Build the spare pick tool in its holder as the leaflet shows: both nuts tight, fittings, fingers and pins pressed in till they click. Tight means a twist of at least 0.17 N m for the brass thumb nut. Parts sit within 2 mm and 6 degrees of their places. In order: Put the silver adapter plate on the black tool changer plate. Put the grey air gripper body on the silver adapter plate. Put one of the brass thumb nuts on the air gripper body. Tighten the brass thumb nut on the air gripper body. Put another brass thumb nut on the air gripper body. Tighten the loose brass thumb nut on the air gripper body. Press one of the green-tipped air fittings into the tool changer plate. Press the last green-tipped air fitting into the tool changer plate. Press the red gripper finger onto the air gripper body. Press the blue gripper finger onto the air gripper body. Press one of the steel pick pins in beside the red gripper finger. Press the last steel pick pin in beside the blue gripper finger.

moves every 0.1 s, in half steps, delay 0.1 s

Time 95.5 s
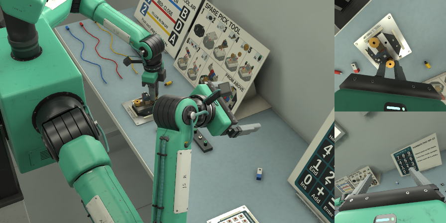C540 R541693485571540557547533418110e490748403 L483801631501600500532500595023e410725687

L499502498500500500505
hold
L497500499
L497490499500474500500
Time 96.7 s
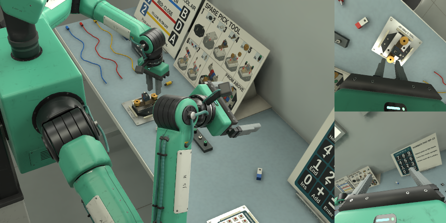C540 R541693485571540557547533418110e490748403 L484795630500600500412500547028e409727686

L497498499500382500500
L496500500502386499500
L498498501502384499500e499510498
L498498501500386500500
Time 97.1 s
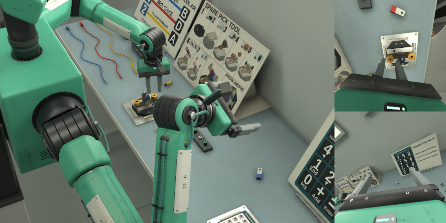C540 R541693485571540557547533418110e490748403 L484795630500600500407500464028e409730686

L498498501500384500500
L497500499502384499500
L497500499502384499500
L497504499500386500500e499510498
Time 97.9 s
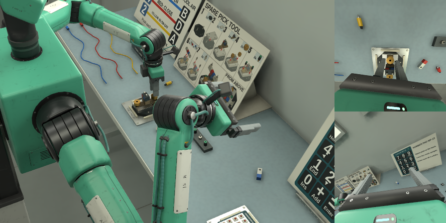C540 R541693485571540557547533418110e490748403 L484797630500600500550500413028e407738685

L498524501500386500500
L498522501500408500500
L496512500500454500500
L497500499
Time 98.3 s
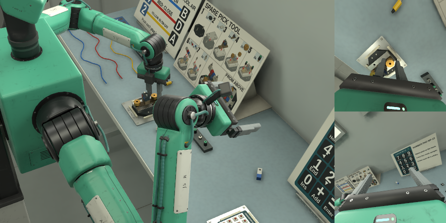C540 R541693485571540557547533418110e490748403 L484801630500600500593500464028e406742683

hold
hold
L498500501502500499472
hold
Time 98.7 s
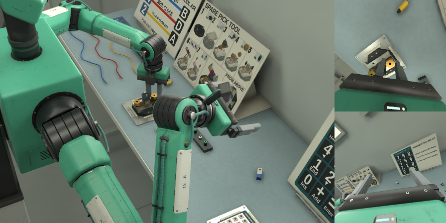C540 R541693485571540557547533418110e490748403 L484802630500600500595500468024e406743683

hold
L497498499
L497498499500526500500
L497498499498572501500e505484504
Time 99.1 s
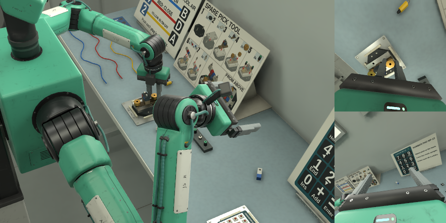C540 R541693485571540557547533418110e490748403 L484802630500600500594500467023e406743683

L497498499498604501500
L497498499500612500500
L497498499500614500500
L497498499498616501500e506478506
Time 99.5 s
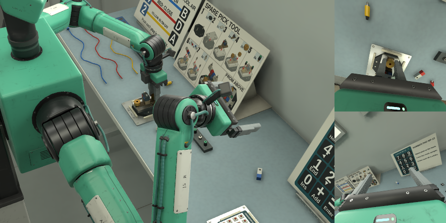C540 R541693485571540557547533418110e490748403 L484802630500600500536500407023e407739684

L497498499498616501500
L497498499498616501500
L497498499498614501500
L497498499498614501500
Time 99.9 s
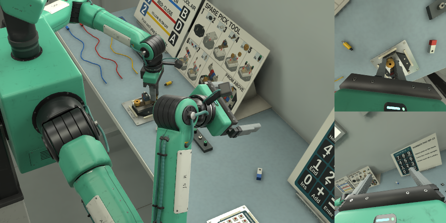C540 R541693485571540557547533418110e490748403 L484802630500600500454500411023e408735685

L497498499498616501500e507480503
L498498501498616501500
L498498501498616501500
L498498501500614500500
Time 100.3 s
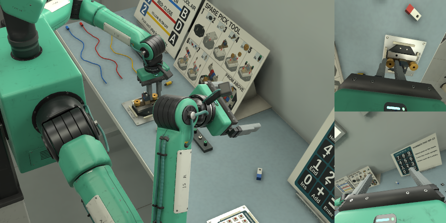C540 R541693485571540557547533418110e490748403 L484802630500600500406500467023e409732686

L498498501500614500500
L498498501498616501500e508480502
L498498501500616500500
L498498501500614500500
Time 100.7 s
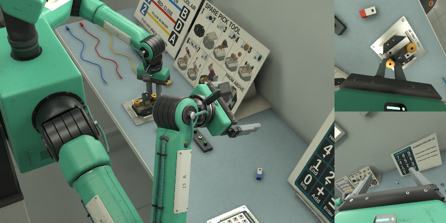C540 R541693485571540557547533418110e490748403 L483802630500600500419500558023e410728686

L498498501500616500500
L500498500500616500500
L500498500500616500500e512480500
L499498498500614500500
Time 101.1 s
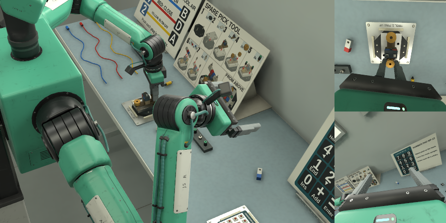C540 R540693485571540557547533418110e490748403 L483802631500600500481500598023e411726686

L499498498500590500500
L499498498500546500500
hold
hold
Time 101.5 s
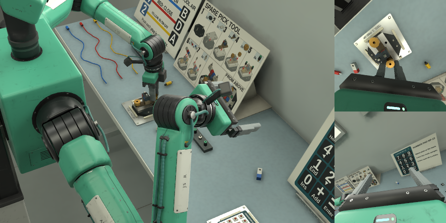C540 R541693485571540557547533418110e490748403 L483802631500600500532500595023e412723686

L499498498500500500510
L499498498500500500505
hold
hold
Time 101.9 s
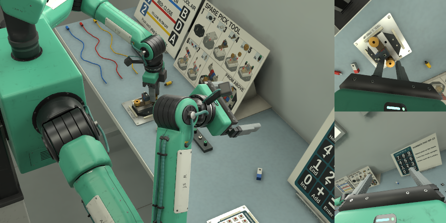C540 R541693485571540557547533418110e490748403 L484802630500600500532500595028e412723686

L496496500500492500500
L497486502500452500500
L498476501500410500500
L498474501500388500500
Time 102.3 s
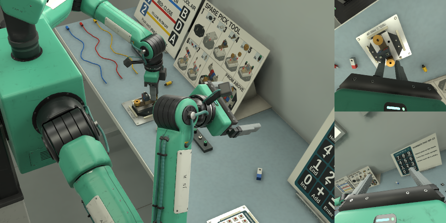C540 R541693485571540557547533418110e490748403 L484799630500600500498500600028e411723686

L497478499500384500500
L497482499500382500500e498498501
L497484499502384499500e498500501
L498490501502386499500e497510499
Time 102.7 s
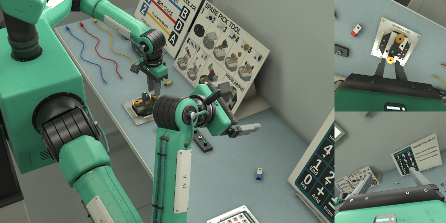C540 R541693485571540557547533418110e490748403 L484795630500600500431500572028e410724687

L498496501500384500500e497512499
L498498501500386500500
L497500499500384500500
L497500499500386500500
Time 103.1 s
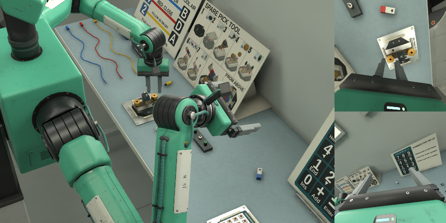C540 R541693485571540557547533418110e490748403 L484795630500600500401500484028e410727686

L498498501502384499500
L498498501502384499500
L497498499502384499500e497510499
L497500499499384498500
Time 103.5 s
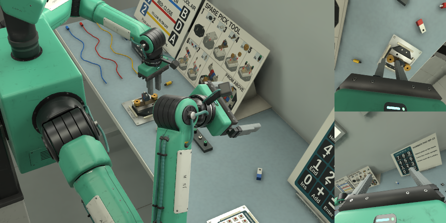C540 R541693485571540557547533418110e490748403 L484795630500600500439500421028e409729686

L497502499500384500500
L497506502500386500500
L498512501502386499500e499514498
L498514501502384499500
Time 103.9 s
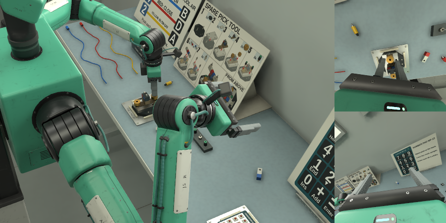C540 R541693485571540557547533418110e490748403 L484796630500600500530500404028e408733686

L497516499500384500500
L497522499500384500500
L498526501500392500500
L498516501500432500500
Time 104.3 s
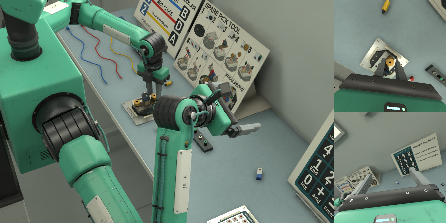C540 R541693485571540557547533418110e490748403 L484801630500600500591500458028e407739684

L498504501502476499500
hold
L497498499500500500500
L497498499500500500472
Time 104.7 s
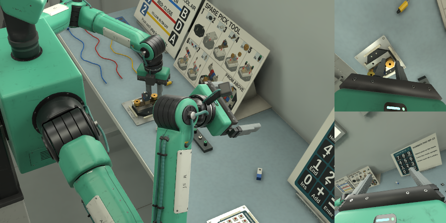C540 R541693485571540557547533418110e490748403 L484802630500600500595500468028e407740684

hold
hold
hold
L497500499500508500500
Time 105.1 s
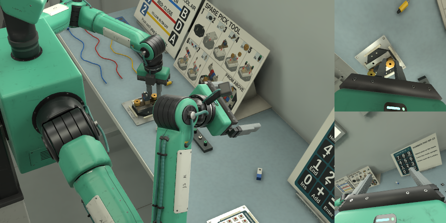C540 R541693485571540557547533418110e490748403 L484802630500600500595500469023e407740684

L497500499500548500500
L497500499498590501500e505482504
L497500499498612501500
L497500499500616500500
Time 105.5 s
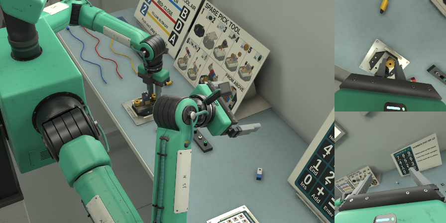C540 R541693485571540557547533418110e490748403 L484802630500600500564500423023e408737685

L497500499500614500500
L497500499498616501500e507482503
L497500499498614501500
L497500499500616500500
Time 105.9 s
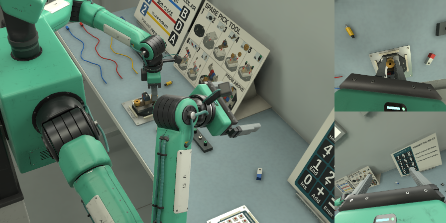C540 R541693485571540557547533418110e490748403 L484802630500600500494500400023e408734685

L497500499500614500500
L497500499498614501500e508482502
L497500499498616501500
L497500499498616501500
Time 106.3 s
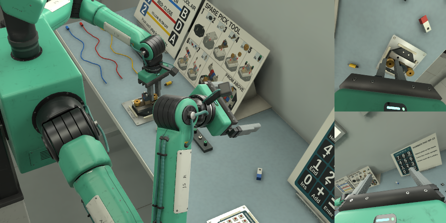C540 R541693485571540557547533418110e490748403 L484802630500600500421500438023e409731686

L497500499498616501500
L498500501498616501500e507484500
L498500501500614500500
L498500501500616500500
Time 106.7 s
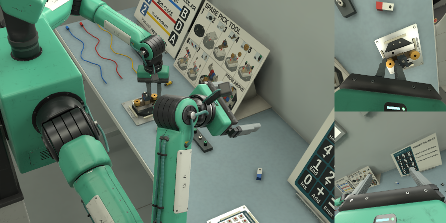C540 R541693485571540557547533418110e490748403 L484802630500600500402500520023e410728686

L498500501500616500500
L498500501500616500500e509486499
L497500499500614500500
L499500498500614500500
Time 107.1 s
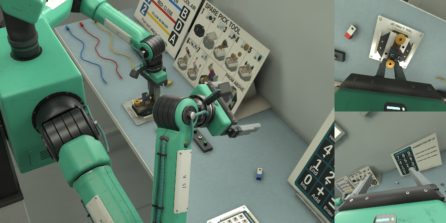C540 R541693485571540557547533418110e490748403 L484802631500600500461500592023e411724686

L499500498500614500500e509486499
L499500498500608500500
L499500498500568500500
hold
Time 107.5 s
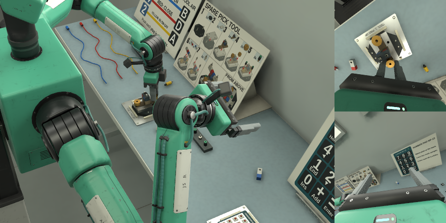C540 R541693485571540557547533418110e490748403 L483802631500600500530500595023e412721686

L499500498500504500500
hold
hold
L499500498500498500510
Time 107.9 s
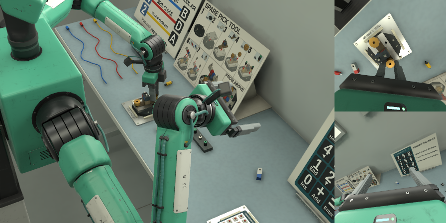C540 R541693485571540557547533418110e490748403 L483802631500600500532500595023e412721686

L499500498500498500505
hold
L497498499500500500500
L497496502500492500500
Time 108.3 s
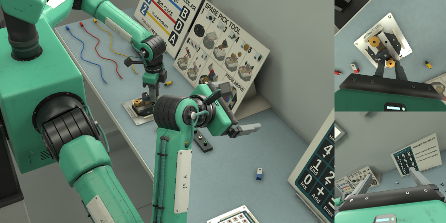C540 R541693485571540557547533418110e490748403 L484802630500600500532500595028e413722686

L497486502500452500500
L498474501500410500500
L497472499500388500500e497494502
L497478499500384500500
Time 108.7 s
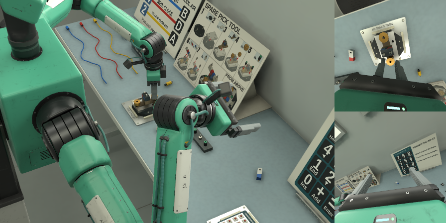C540 R541693485571540557547533418110e490748403 L484798630500600500477500597028e411721687

L498482501500386500500
L498484501500386500500
L498490501500384500500
L497496499502384499500
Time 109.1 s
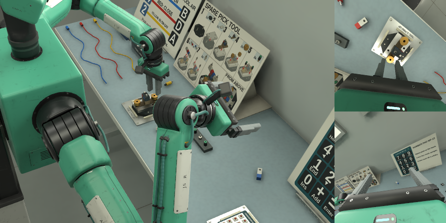C540 R541693485571540557547533418110e490748403 L484795630500600500417500556028e411722687

L498498501502386499500e500506500
L497500499500384500500
L497500499500384500500
L497500499500386500500
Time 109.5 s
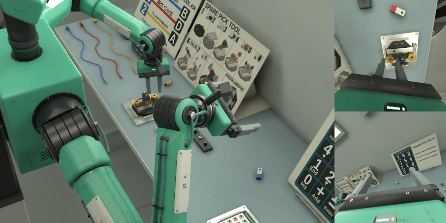C540 R541693485571540557547534418110e490748403 L484795630500600500407500463028e410725687

L498498501500386500500
L497498502500384500500
L498498501502384499500e499508498
L497500499502384499500
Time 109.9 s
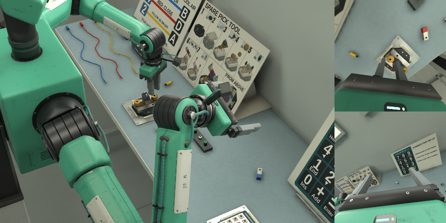C540 R541693485571540557547533418110e490748403 L484795631500600500466500406028e409728686

L497506499502384499500
L498514501500384500500
L498516501500386500500e500520496
L498518501502384499500e500520496
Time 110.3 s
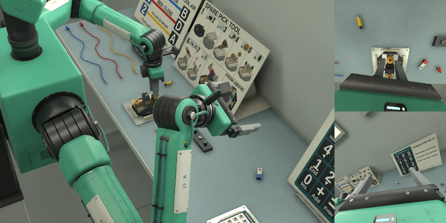C540 R541693485571540557547533418110e490748403 L484797630500600500549500413028e408732686

L498522501502384499500e500522496
L497524499500394500500e497526495
L497516499500432500500e498516497
L497504499500476500500
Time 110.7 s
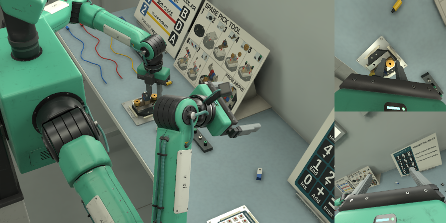C540 R541693485571540557547533418110e490748403 L484802630500600500594500466028e408736685

hold
hold
L498498501500500500472
hold
hold
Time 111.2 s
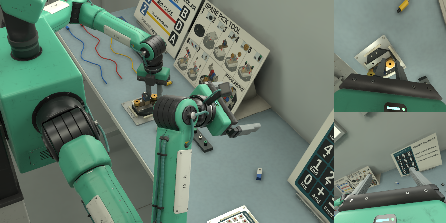C540 R541693485571540557547533418110e490748403 L484802630500600500595500468025e408736685

hold
L498498501499508498500
L498498501499548498500
L497498499500590500500
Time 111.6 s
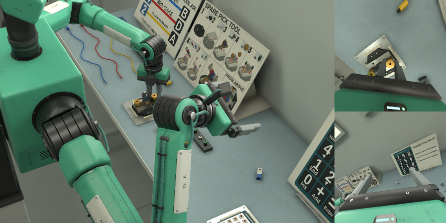C540 R541693485571540557547533418110e490748403 L484802630500600500593500462023e408736685

L497498499500610500500
L497498499499616498500e507480503
L497498499499616498500
L497498499500616500500
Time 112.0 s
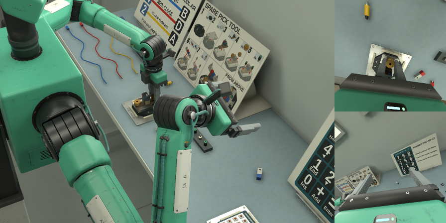C540 R541693485571540557547533418110e490748403 L484802630500600500536500407023e409732686

L497498499500614500500
L497498499500614500500
L497498499498616501500e508480502
L497498499498616501500
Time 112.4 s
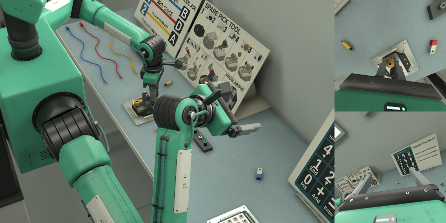C540 R541693485571540557547533418110e490748403 L484802630500600500454500411023e410729686

L497498499498616501500
L497498499498614501500
L497498499498616501500e507484500
L497498499498614501500
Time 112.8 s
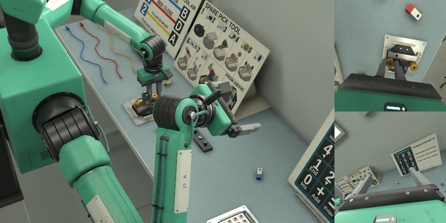C540 R541693485571540557547533418110e490748403 L484802630500600500406500467023e410727686

L497498499498616501500
L497498499500616500500
L497498499500616500500e509482499
L497498499500614500500
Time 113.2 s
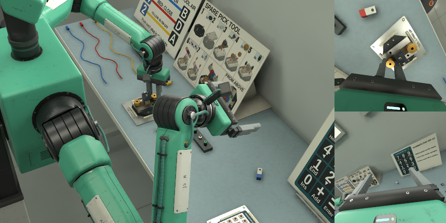C540 R541693485571540557547533418110e490748403 L484802631500600500419500558023e412723686

L499498498500616500500
L499498498500616500500
L499498498500618500500
L499498498500608500500e509482499
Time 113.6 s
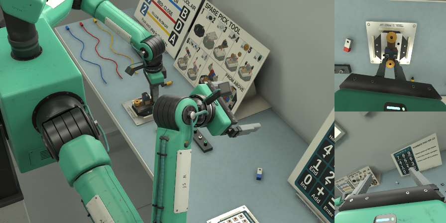C540 R541693485571540557547533418110e490748403 L484802631500600500491500600023e412721686

L499498498500566500500
L499498498500526500500
hold
hold
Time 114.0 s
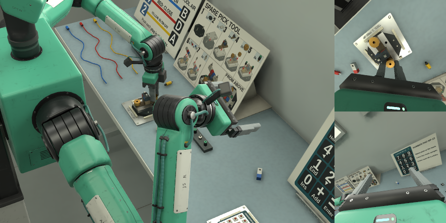C540 R541693485571540557547533418110e490748403 L484802631500600500532500595023e413719686

L499498498500498500510
L499498498500498500505
hold
hold
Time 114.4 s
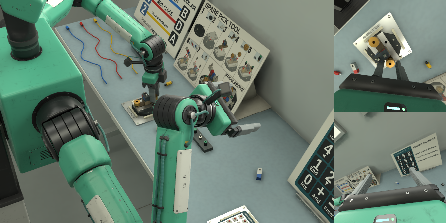C540 R541693485571540557547533418110e490748403 L484802630500600500532500595028e413719686

L497496499500492500500
L497486502500452500500
L497474502500410500500
L498472501500390500500
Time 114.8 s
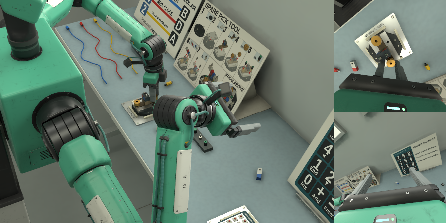C540 R541693485571540557547533418110e490748403 L484801630500600500518500598028e413719686

L498478501500386500500
L498482501500384500500e498498501
L497486499500384500500
L497490499500384500500
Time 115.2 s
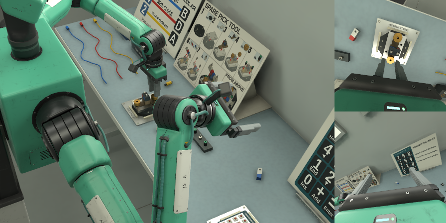C540 R541693485571540557547533418110e490748403 L484796630500600500439500579028e412719687

L496496500500386500500
L498498501500384500500
L498500501500384500500
L498500501500386500500e499510498
